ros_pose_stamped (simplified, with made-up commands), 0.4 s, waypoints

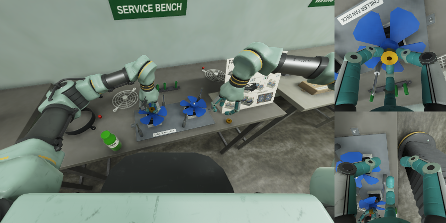R 442 -260 175, 0 0 -100, -94 35 0, 43, tips 0 -29 146, 26 15 146, -26 15 146. L 484 84 119, 0 0 -100, -36 93 0, 26, tips 0 20 146, 19 -11 146, -17 -10 146. Base. Head 0 52. Camera 102 -1 586, 62 0 -79, 0 -100 0
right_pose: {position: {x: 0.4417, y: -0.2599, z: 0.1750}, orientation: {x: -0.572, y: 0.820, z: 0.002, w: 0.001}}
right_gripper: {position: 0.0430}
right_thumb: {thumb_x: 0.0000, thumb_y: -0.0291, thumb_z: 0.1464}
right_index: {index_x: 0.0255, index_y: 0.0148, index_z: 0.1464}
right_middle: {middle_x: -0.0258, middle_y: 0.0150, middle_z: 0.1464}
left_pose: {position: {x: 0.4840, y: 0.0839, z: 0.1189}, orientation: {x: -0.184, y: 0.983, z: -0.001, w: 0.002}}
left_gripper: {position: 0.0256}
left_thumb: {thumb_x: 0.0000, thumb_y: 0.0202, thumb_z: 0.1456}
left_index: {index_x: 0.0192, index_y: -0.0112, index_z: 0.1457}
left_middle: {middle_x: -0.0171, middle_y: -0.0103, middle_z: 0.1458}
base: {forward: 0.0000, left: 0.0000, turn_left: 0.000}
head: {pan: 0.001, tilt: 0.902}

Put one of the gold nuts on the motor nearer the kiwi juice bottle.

right_pose: {position: {x: 0.4418, y: -0.2599, z: 0.1750}, orientation: {x: -0.572, y: 0.820, z: 0.002, w: 0.001}}
right_thumb: {thumb_x: 0.0000, thumb_y: -0.0296, thumb_z: 0.1460}
right_index: {index_x: 0.0257, index_y: 0.0150, index_z: 0.1463}
right_middle: {middle_x: -0.0258, middle_y: 0.0152, middle_z: 0.1470}
left_pose: {position: {x: 0.4844, y: 0.0830, z: 0.1186}, orientation: {x: 0.218, y: 0.976, z: -0.001, w: 0.001}}
left_gripper: {position: 0.0105}
left_thumb: {thumb_x: 0.0010, thumb_y: 0.0131, thumb_z: 0.1426}
left_index: {index_x: 0.0040, index_y: -0.0044, index_z: 0.1387}
left_middle: {middle_x: -0.0013, middle_y: -0.0051, middle_z: 0.1378}
